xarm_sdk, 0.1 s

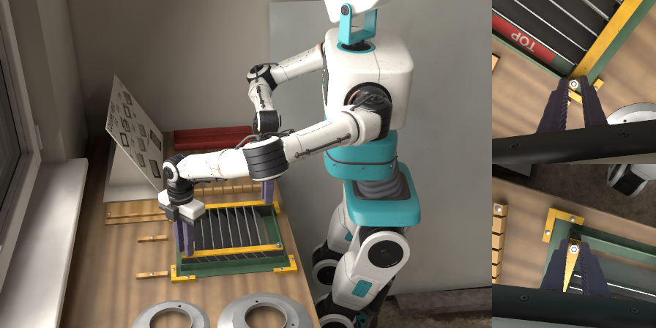R 299 12 68, 0 0 -100, -32 95 0, 19. L 512 271 69, -1 0 -100, -80 60 0, 19. Base. Camera 267 1573 1135, 5 -85 -52, -100 -6 -1
right.set_servo_cartesian([299.0, 11.7, 68.0, -179.9, 0.2, -161.6])
right.set_gripper_position(126)
left.set_servo_cartesian([512.1, 270.8, 69.2, 179.9, -0.4, -126.8])
left.set_gripper_position(126)
base.move(0.0, 0.0, 0.0)

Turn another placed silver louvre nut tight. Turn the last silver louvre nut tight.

right.set_servo_cartesian([299.3, 11.8, 69.1, -179.9, 0.0, -132.8])
left.set_servo_cartesian([511.5, 270.6, 69.1, 179.9, -0.4, -98.3])
